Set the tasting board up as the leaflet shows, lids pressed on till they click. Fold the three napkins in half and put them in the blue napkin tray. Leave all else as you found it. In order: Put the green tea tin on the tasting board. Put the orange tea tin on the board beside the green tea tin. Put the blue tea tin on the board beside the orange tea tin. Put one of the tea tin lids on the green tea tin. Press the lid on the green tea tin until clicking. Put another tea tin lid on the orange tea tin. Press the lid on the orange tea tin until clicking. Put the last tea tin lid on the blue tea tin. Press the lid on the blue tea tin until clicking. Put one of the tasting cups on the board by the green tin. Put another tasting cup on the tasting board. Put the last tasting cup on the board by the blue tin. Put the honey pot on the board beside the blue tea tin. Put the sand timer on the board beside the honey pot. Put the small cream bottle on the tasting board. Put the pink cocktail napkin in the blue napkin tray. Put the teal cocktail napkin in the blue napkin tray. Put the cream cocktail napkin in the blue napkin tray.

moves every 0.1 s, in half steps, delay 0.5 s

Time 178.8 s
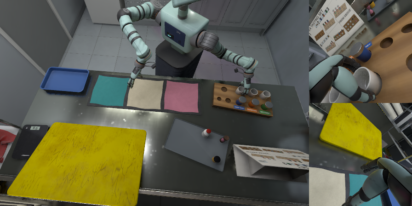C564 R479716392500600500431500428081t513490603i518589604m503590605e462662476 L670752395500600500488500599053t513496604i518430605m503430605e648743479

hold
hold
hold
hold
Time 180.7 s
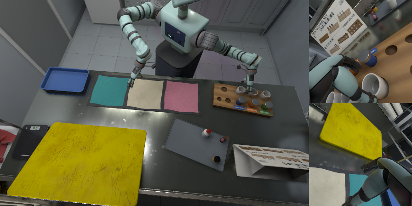C564 R479716392500600500431500428081t513490603i518589604m503590605e462662476 L669739394500600500488500599068t513501604i518420605m503420605e658733478

L445488424500506500500e513488415
L443488423500506500500e508486409
L443488423497506501500e501486412
L443488423497506501500e494488412
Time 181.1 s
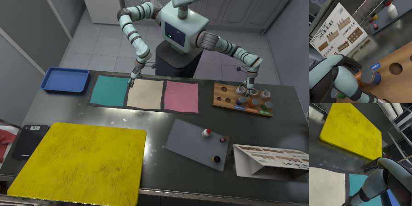C564 R479716392500600500431500428081t513490603i518589604m503590605e462662476 L659733379500600500491500600068t513501604i518420605m503420605e665727465

L444488422497506501500
L444488422497506501500
L443488423497506501500
L445488424497506501500e472480416
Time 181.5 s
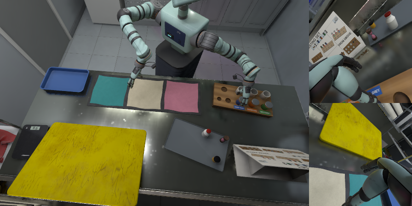C564 R479717392500600500431500428081t513490603i518589604m503590605e462662476 L646732362500600501496499600068t513501604i518420605m503420605e668723446

L446490423e467482420
L445490420497504501500e463478422
L447492421e458480426
L450496421494500501500e455482431
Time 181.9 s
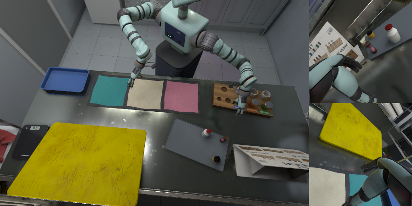C564 R479716392500600500431500428081t513490603i518589604m503590605e462661476 L634730344500600500500500600068t513501604i518420605m503420605e665718426

L454500418490496501500
L457502416488492499500
L457504416487492501500
L456504415489492502500
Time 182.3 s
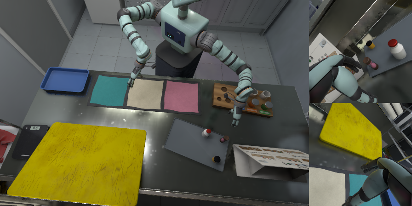C564 R479716392500600500431500428081t513490603i518589604m503590605e462661476 L622729326501600500503500600068t513501604i518420605m503420605e657712409

L456506415490492501500
L457508416488492499500
L464518421490494501500
L473530429492496502500
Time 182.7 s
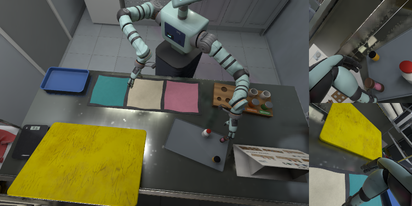C564 R479716392500600500431500428081t513490603i518589604m503590605e462661476 L612730307501600494498506600068t513501604i518420605m503420605e646708396

L483538446
L492540461496500499500
L496534473
L497524483
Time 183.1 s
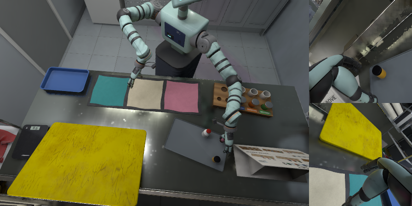C564 R479716392500600500431500428081t513490603i518589604m503590605e462661476 L604733288501599489492511599068t513501604i518420605m503420605e629708384

L497512493
hold
L498498506
hold
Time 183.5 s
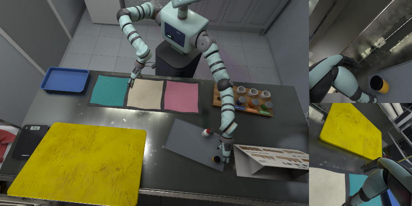C564 R479716392500600500431500428081t513490603i518589604m503590605e462661476 L602741277501599486490514599068t513501604i518420605m503420605e616708379

hold
hold
hold
L498494506
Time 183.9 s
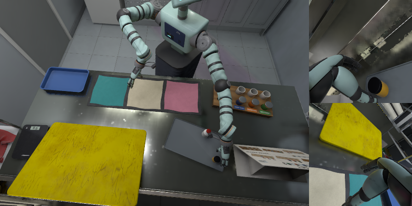C564 R479716392500600500431500428081t513490603i518589604m503590605e462661476 L602743276501599486491514599068t513501604i518420605m503420605e614708378

hold
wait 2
L501500506t500495500i499506500m500505500
L501508506
L501514503t500495500m500505500
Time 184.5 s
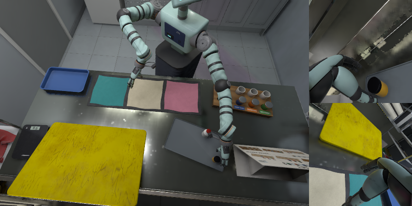C564 R479716392500600500431500428081t513490603i518589604m503590605e462661476 L602743276501599486491514599068t513501604i518420605m503420605e614708378

L501520503t500496500i500502500m500501500
L501526503t500491500i500506500m500503499
L501530503t500499500i501500500m500501500
L499524502i500499500
L501518503
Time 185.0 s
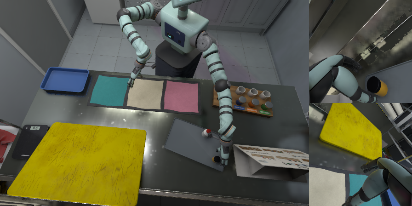C564 R479716392500600500431500428081t513490603i518589604m503590605e462661476 L602745276501599486491514599060t513497604i517426605m503424605e613709378

L499512504
L499508504501500498500
hold
L500496507
